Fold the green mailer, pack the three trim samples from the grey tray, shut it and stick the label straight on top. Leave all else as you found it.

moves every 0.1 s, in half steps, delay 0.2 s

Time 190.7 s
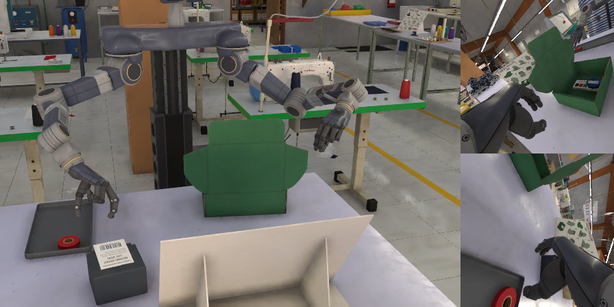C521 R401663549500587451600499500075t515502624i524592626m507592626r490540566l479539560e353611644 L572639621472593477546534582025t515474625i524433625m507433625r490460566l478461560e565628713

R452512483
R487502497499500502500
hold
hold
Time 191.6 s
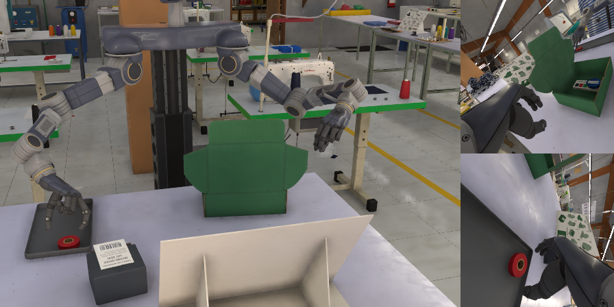C521 R389666544500586449600500499075t515502624i524592626m507592626r490540566l479539560e356613643 L572639621472593477546534582025t515474625i524433625m507433625r490460566l478461560e565628713

hold
R502528501511500499500
R500554500521500499500i500501500
R502552501516500500500t501505500i500499500m499498499
R502534501t500503500i500498500m499497500
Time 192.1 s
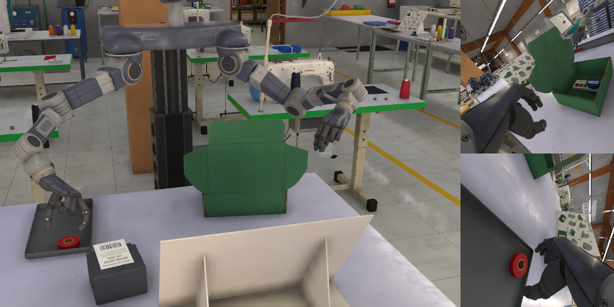C521 R389670544500589454600499499075t515502624i524592626m507592626r490540566l479539560e361613638 L572639621472593477546534582025t515474625i524433625m507433625r490460566l478461560e565628713

R499516504t500504500i500496500m500495500
R499502504t500502500i500496500
Rt500504500i500499500m500499500
Rt500509500i500498500m500497500r500500498l500500498
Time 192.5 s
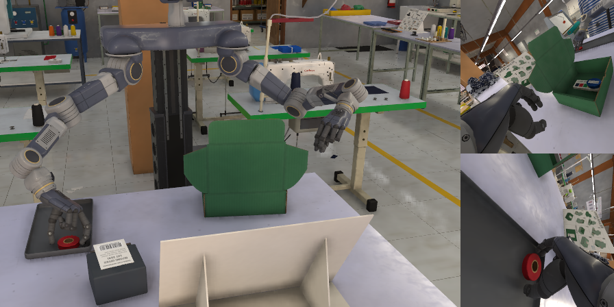C521 R389677544500591458600500499067t515506624i524588626m506587625r490540566l479539560e364615637 L572639621472593477546534582025t515474625i524433625m507433625r490460566l478461560e565628713

Rt500504500i500496500m500496500r500500501l501500500
Rt500501500r500500501
Rt500501500i500500499m500499500l500500501
Rt500507500i500499500m500497500r500500499l500500499
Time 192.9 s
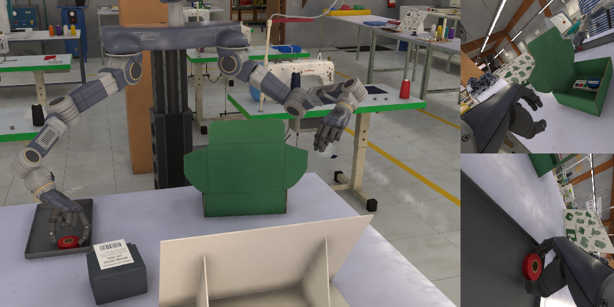C521 R389677544500591458600500499058t515512624i524585626m506584625r490540566l479539559e364615637 L573639620471593477546534582025t515474625i524433625m507433625r490460566l478461560e565628713

Rt500499500m500499500r499500500l500499500
Rt500504499i500496500m500497499l500500499
Rt501509499i500494500m500494499r500500497l500501498
Rt501514499i500493500m500493499l501500497
